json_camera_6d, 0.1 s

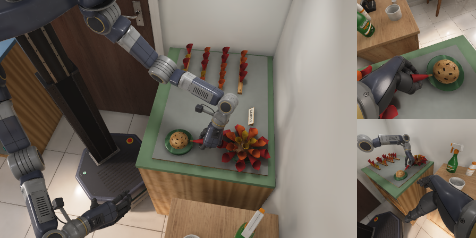R -234 270 909, -1 -17 99, 98 -21 -3, 96, tips 15 -12 123, 21 106 124, 4 106 125, -13 107 122, -28 104 102. L 98 96 1147, -31 23 92, 10 -96 27, 8, tips 15 -31 123, 16 -63 124, 6 -45 62, -10 -43 56, -22 -42 50. Base. Camera 1066, -5 -56 -83
{"right": {"position": [-0.234, 0.270, 0.909], "rotation": [-0.211, -0.963, -0.167, 0.977, -0.209, -0.028], "gripper": 0.096, "thumb": [0.015, -0.012, 0.123], "index": [0.021, 0.106, 0.124], "middle": [0.004, 0.106, 0.125], "ring": [-0.013, 0.107, 0.122], "little": [-0.028, 0.104, 0.102]}, "left": {"position": [0.098, 0.096, 1.147], "rotation": [-0.946, -0.176, -0.273, 0.101, -0.958, 0.268], "gripper": 0.008, "thumb": [0.015, -0.031, 0.123], "index": [0.016, -0.063, 0.124], "middle": [0.006, -0.045, 0.062], "ring": [-0.010, -0.043, 0.056], "little": [-0.022, -0.042, 0.050]}, "base": [0.000, 0.000, 0.000]}

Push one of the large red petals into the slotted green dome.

{"right": {"position": [-0.234, 0.270, 0.909], "rotation": [-0.212, -0.963, -0.168, 0.977, -0.210, -0.029], "gripper": 0.096, "thumb": [0.015, -0.012, 0.123], "index": [0.021, 0.106, 0.124], "middle": [0.004, 0.106, 0.125], "ring": [-0.013, 0.107, 0.122], "little": [-0.028, 0.104, 0.102]}, "left": {"position": [0.097, 0.096, 1.147], "rotation": [-0.944, -0.175, -0.279, 0.098, -0.959, 0.267], "gripper": 0.000, "thumb": [0.016, -0.036, 0.122], "index": [0.016, -0.059, 0.123], "middle": [0.006, -0.045, 0.062], "ring": [-0.010, -0.043, 0.056], "little": [-0.021, -0.041, 0.051]}, "base": [0.000, 0.000, 0.000]}
